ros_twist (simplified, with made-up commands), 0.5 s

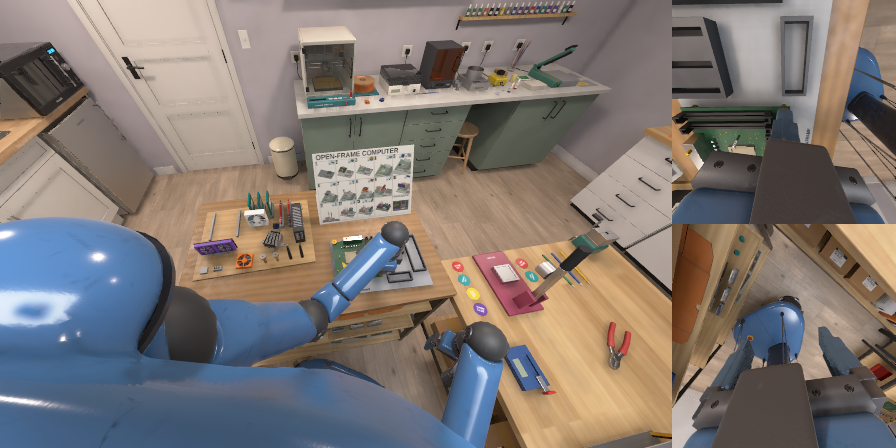R 300 -240 891, 0 0 -100, -26 -97 0, 94. L 496 -5 907, 0 0 -100, -96 -26 0, 0. Base. Head 20 52. Camera 101 26 1639, 58 21 -79, 34 -94 0

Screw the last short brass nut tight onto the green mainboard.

right_twist: {linear: {x: 0.000, y: 0.000, z: 0.000}, angular: {x: 0.00, y: 0.00, z: 0.00}}
right_gripper: {position: 0.094}
left_twist: {linear: {x: -0.001, y: -0.001, z: -0.001}, angular: {x: 0.00, y: 0.00, z: 2.08}}
left_gripper: {position: 0.000}
cmd_vel: {linear: {x: 0.000, y: 0.000}, angular: {z: 0.000}}
head: {pan: 0.00, tilt: 0.00}
